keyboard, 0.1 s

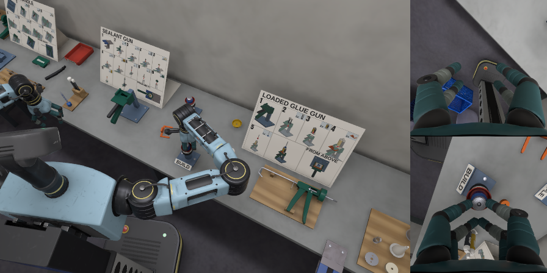R -114 1058 596, 0 100 0, -5 0 100, 18, tips 18 -16 131, 19 18 131, -19 6 127, -19 -7 127. L -716 989 697, 0 100 0, 98 0 20, 59, tips 19 37 131, 19 -38 131, -19 -37 131, -19 37 131. Base. Camera 1180, -4 86 51, 100 5 0

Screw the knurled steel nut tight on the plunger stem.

R> a2 s4 e12 x15 L> x1
